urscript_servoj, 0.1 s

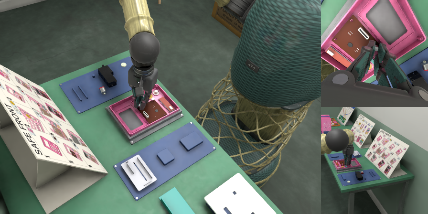R joints 125 38 58 117 -69 -71 38, 636 -109 40, 0 0 -100, 50 -87 0, 9. Torso joints 442. Camera 1017 394 799, -43 -46 -78, -79 60 8
servoj([2.1836, 0.6703, 1.0098, 2.0501, -1.2083, -1.2372, 0.6595])
rq_move(234)
set_torso([0.442])

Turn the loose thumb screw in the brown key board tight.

servoj([2.2229, 0.6387, 0.9527, 2.0510, -1.1728, -1.1880, 1.1090])
rq_move(240)
